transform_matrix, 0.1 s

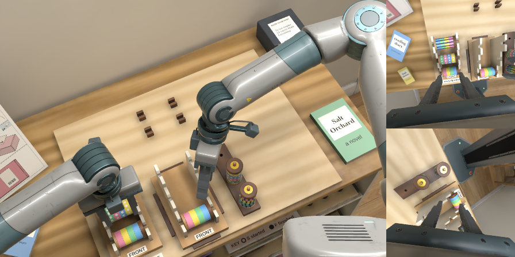R 443 27 145, -22 25 -94, -75 58 33, 52. L 449 237 179, 0 0 -100, 0 -100 0, 54. Base. Camera -10 209 1279, 47 -17 -87, -42 -90 -5
right matrix: -0.628 -0.745 -0.225 0.443 -0.776 0.578 0.252 0.027 -0.058 0.333 -0.941 0.145; gripper: 0.052
left matrix: 1.000 -0.001 -0.003 0.449 -0.001 -1.000 -0.004 0.237 -0.003 0.004 -1.000 0.179; gripper: 0.054
base: 0.000 0.000 0.000

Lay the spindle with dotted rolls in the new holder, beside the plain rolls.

right matrix: -0.804 -0.458 -0.379 0.466 -0.557 0.803 0.213 -0.004 0.206 0.383 -0.901 0.156; gripper: 0.055
left matrix: 1.000 -0.001 -0.003 0.448 -0.001 -1.000 -0.003 0.237 -0.003 0.003 -1.000 0.179
